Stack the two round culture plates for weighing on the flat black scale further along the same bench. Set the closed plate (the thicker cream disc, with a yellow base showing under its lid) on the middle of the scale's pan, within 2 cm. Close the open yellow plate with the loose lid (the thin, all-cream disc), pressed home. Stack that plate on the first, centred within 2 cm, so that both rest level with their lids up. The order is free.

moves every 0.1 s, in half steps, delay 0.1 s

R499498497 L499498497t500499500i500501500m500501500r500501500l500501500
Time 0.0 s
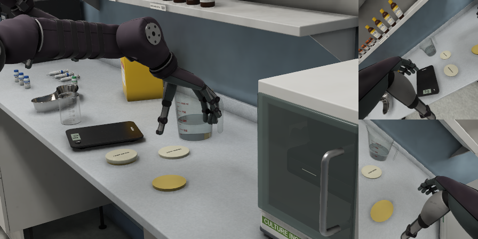C519 R503614578500600500583500556114t515476637i521609641m504609641r487610636l472611618e417552499 L415587646500600500417500444114t515524637i521391641m504391640r487390636l472389618e344543555

R500498488500502500500 L505504496t500496502i500505500m500505500r500505500l500504502
R501498477500504500500 L514512493500502500500
R501498451500508500500 L532528487500506500500t500495502i500505500m500505500r500505500l500504502
R504498424500514500500 L551546483500512500500t500494502i500501500m500500501r500503500
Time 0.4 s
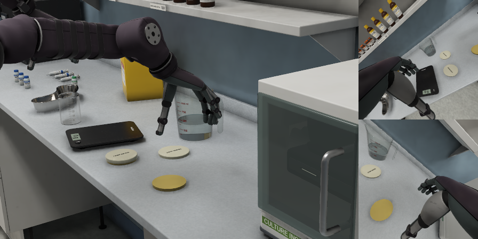C519 R503614577500600500583500555114t515476637i521609641m504609641r487610636l472611618e416552498 L416589645500600500417500444111t515521639i521395641m504395640r487395636l472392620e345543556

R504498398500518500500 L568564479500516500500t500486503i500505501m500502500
R506500380500520500500 L582578476501518498500t500496501i500503500
R506500368500520500500 L588584474501518498500t500491502i500507501m500505500
R507500364500522500500 L591586473501518498500t500508498i500499500m500501500
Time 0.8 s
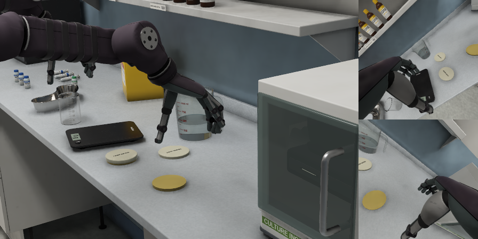C519 R504614560500600500588500547114t515476637i521609641m504609641r487610636l472611618e411548491 L428600642500600500412500452098t515511641i521400641m504397641r488397636l472394621e348543559

R505498366500522500500 L591588473501518498500
R505498370500522500500 L590592475501518498500
R504500379500520500500 L584596476501518498500i500499499
R503500395498520499500 L580600475501518498500
